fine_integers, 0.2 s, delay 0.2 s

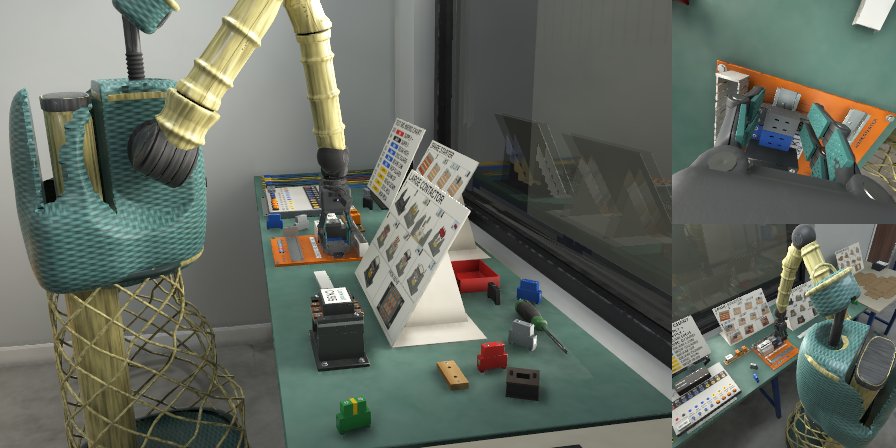R 500 -235 54, 1 0 -100, -96 28 -1, 57. Base. Camera -171 -1756 565, 39 88 -27, 91 -41 -3
50014,-23475,5437,-18812,25089,-106,5735,0,0,0

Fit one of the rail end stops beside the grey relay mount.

50021,-23353,6364,-18813,25078,-113,5734,-3,0,-2
